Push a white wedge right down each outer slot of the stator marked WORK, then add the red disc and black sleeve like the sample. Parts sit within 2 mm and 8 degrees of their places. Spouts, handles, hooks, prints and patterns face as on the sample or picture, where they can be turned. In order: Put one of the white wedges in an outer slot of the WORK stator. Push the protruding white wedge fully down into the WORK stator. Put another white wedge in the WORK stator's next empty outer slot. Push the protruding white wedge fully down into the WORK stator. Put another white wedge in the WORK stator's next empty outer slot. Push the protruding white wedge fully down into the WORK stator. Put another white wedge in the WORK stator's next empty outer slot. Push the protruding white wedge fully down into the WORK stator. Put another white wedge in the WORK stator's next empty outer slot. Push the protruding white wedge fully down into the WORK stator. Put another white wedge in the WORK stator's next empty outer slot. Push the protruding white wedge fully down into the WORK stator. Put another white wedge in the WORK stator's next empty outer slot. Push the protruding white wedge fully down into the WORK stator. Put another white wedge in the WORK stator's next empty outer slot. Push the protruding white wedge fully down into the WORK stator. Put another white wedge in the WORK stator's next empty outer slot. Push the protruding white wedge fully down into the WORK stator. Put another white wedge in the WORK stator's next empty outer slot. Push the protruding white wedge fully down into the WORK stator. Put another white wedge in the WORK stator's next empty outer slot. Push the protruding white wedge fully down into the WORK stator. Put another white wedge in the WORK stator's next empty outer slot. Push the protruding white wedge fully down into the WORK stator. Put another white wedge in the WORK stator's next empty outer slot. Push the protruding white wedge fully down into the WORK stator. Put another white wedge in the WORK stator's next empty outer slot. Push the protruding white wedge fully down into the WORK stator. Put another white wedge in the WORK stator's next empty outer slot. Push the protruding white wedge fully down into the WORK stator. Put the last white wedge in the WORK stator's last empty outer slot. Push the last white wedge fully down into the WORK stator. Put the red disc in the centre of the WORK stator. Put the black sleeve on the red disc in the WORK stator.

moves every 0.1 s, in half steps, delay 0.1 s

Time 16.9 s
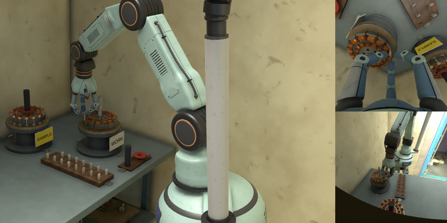C521 R432656637498598518403493525019t500482647i514509646m485509647e485550575

R500500485513534505500
R501504488511532504500
R501504493508526503500
R499508498505516502500
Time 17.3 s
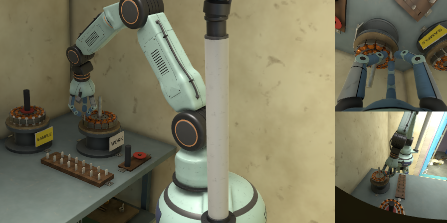C521 R432656635500597526413488547019t500482646i515508646m484509647e485547570

R500512500
R500514500
R500512500
R502516499
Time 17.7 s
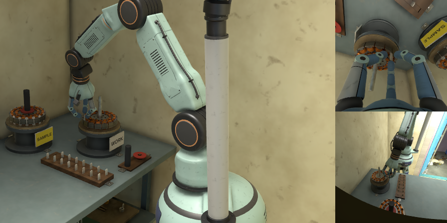C521 R432658635501596528415486551019t500482646i515508646m484509646e484548570

R500520500m501500500
R500524500
R502526499m502497500
hold
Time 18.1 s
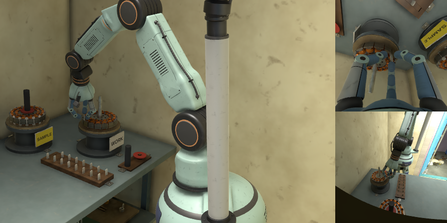C521 R432659635500596529415485550021t500482646i515508646m483511646e483548570

Rm503496501
hold
Rm504495502
R502524499m504494502
R502528499
R501536497m504494501
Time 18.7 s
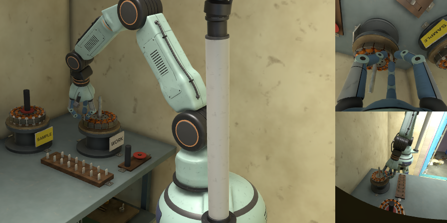C521 R432659635500595530415484550021t500482646i515508646m483511646e483548570

R503542497
R504548498m505494501
R504552498
R504556498m506495502
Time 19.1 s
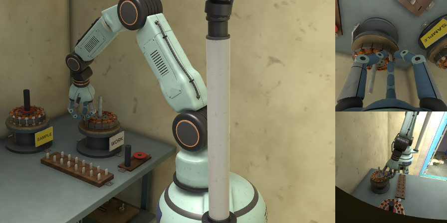C521 R432661634500595531415483550020t500482646i515508646m483508646e483549570

Rm506496501
R502530499t500502500
Rm506499502
Rt500503500m506500502
